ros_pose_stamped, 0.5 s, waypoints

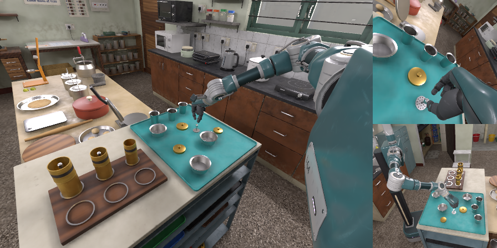R 463 -485 83, -1 1 -100, 82 -57 -1, 6, tips 15 32 124, 15 61 125, 6 44 74, -10 40 66, -21 39 60. Base. Camera 207 234 559, 33 -76 -56, -90 -43 5
pose: {position: {x: 0.4632, y: -0.4851, z: 0.0826}, orientation: {x: -0.887, y: -0.461, z: 0.000, w: 0.007}}
gripper: {position: 0.0057}
thumb: {thumb_x: 0.0153, thumb_y: 0.0319, thumb_z: 0.1240}
index: {index_x: 0.0154, index_y: 0.0614, index_z: 0.1252}
middle: {middle_x: 0.0063, middle_y: 0.0439, middle_z: 0.0738}
ring: {ring_x: -0.0096, ring_y: 0.0402, ring_z: 0.0660}
little: {little_x: -0.0211, little_y: 0.0393, little_z: 0.0596}
base: {forward: 0.0000, left: 0.0000, turn_left: 0.000}

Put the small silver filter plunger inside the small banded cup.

pose: {position: {x: 0.4617, y: -0.4898, z: 0.0728}, orientation: {x: -0.888, y: -0.460, z: 0.001, w: 0.006}}
gripper: {position: 0.0086}
thumb: {thumb_x: 0.0154, thumb_y: 0.0289, thumb_z: 0.1240}
index: {index_x: 0.0154, index_y: 0.0644, index_z: 0.1251}
middle: {middle_x: 0.0062, middle_y: 0.0439, middle_z: 0.0739}
ring: {ring_x: -0.0097, ring_y: 0.0404, ring_z: 0.0660}
little: {little_x: -0.0209, little_y: 0.0392, little_z: 0.0596}
